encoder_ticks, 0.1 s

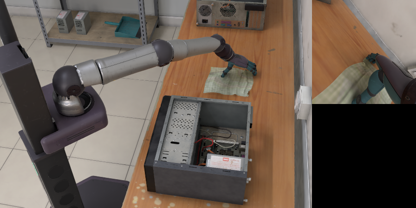R joints 7 91 39 27 105 -40 -126, 841 -15 5, 1 -1 -100, 92 -39 1, 96, tips 15 -26 115, 21 119 116, 4 119 117, -13 119 114, -28 116 93. Torso joints 692. Camera -205 -1105 1252, 35 63 -69, 84 -53 -7
2131,3081,2493,2360,3244,1590,610,96,15,-26,115,21,119,116,4,119,117,-13,119,114,-28,116,93,692

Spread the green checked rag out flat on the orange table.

2126,3095,2504,2331,3252,1587,581,96,15,-28,114,21,122,114,4,122,116,-13,123,111,-29,118,91,692
